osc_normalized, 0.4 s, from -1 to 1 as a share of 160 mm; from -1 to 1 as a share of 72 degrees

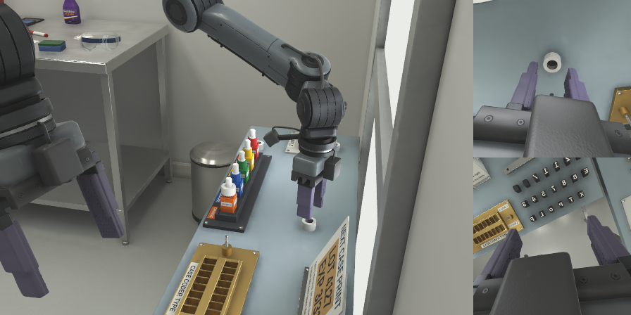R 379 -274 271, 34 -1 -94, 0 -100 0, 94. L 440 251 51, -1 0 -100, -7 -100 0, 40. Base. Camera 713 -544 586, -43 78 -46, 87 49 1

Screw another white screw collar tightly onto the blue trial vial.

[0.000, 0.000, 0.000, 0.000, 0.000, 0.000, -1.00, 0.003, 0.000, -0.069, -0.003, 0.006, 0.060, 0.15, 0.000, 0.000, 0.000]
